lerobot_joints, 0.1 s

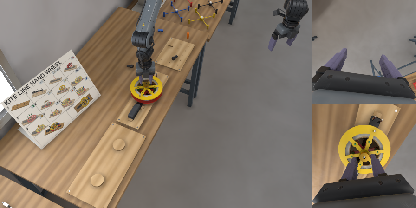R joints 17 53 -38 33 -52 -7 63, 292 -651 918, -1 0 -100, 25 97 0, 40. L joints 16 -10 -30 84 0 -103 32, 463 -18 1118, 0 0 -100, 0 100 0, 94. Torso joints 744. Base. Camera 1260 -938 2097, -55 20 -81, 34 94 0
{"right_j1.pos": 16.9, "right_j2.pos": 52.7, "right_j3.pos": -37.7, "right_j4.pos": 33.2, "right_j5.pos": -52.1, "right_j6.pos": -7.4, "right_j7.pos": 63.4, "right_grip.pos": 42, "left_j1.pos": 16.2, "left_j2.pos": -10.0, "left_j3.pos": -30.5, "left_j4.pos": 84.1, "left_j5.pos": -0.3, "left_j6.pos": -103.0, "left_j7.pos": 32.2, "left_grip.pos": 100, "t1.pos": 743.7, "forward.pos": 0.0, "left.pos": 0.0, "turn_left.pos": 0.0}

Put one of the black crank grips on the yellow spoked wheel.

{"right_j1.pos": 14.7, "right_j2.pos": 55.2, "right_j3.pos": -38.2, "right_j4.pos": 37.8, "right_j5.pos": -53.9, "right_j6.pos": -7.8, "right_j7.pos": 62.3, "right_grip.pos": 42, "left_j1.pos": 16.1, "left_j2.pos": -9.9, "left_j3.pos": -30.6, "left_j4.pos": 84.1, "left_j5.pos": -0.3, "left_j6.pos": -103.0, "left_j7.pos": 32.2, "left_grip.pos": 100, "t1.pos": 744.1, "forward.pos": 0.1, "left.pos": 0.1, "turn_left.pos": 0.0}
